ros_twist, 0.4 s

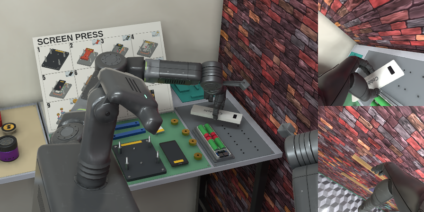R 537 -171 242, 0 0 -100, 100 0 0, 96, tips 15 -12 123, 21 106 124, 4 106 125, -13 107 122, -28 104 102. L 600 493 60, 0 0 -100, -59 -81 0, 40, tips 15 -14 124, 24 -70 126, 6 -70 125, -9 -41 57, -21 -40 52. Base. Camera -88 -788 1017, 29 78 -55, 94 -34 1

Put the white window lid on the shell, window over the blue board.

right_twist: {linear: {x: 0.000, y: 0.000, z: 0.000}, angular: {x: 0.00, y: 0.00, z: 0.00}}
right_gripper: {position: 0.096}
right_thumb: {thumb_x: 0.000, thumb_y: 0.000, thumb_z: 0.000}
right_index: {index_x: 0.000, index_y: 0.000, index_z: 0.000}
right_middle: {middle_x: 0.000, middle_y: 0.000, middle_z: 0.000}
right_ring: {ring_x: 0.000, ring_y: 0.000, ring_z: 0.000}
right_little: {little_x: 0.000, little_y: 0.000, little_z: 0.000}
left_twist: {linear: {x: -0.074, y: -0.124, z: -0.001}, angular: {x: 0.00, y: 0.00, z: -1.27}}
left_gripper: {position: 0.026}
left_thumb: {thumb_x: 0.000, thumb_y: 0.000, thumb_z: 0.000}
left_index: {index_x: 0.000, index_y: 0.000, index_z: 0.000}
left_middle: {middle_x: 0.000, middle_y: 0.000, middle_z: 0.000}
left_ring: {ring_x: -0.002, ring_y: -0.005, ring_z: -0.004}
left_little: {little_x: -0.001, little_y: -0.003, little_z: -0.001}
cmd_vel: {linear: {x: 0.000, y: 0.000}, angular: {z: 0.000}}
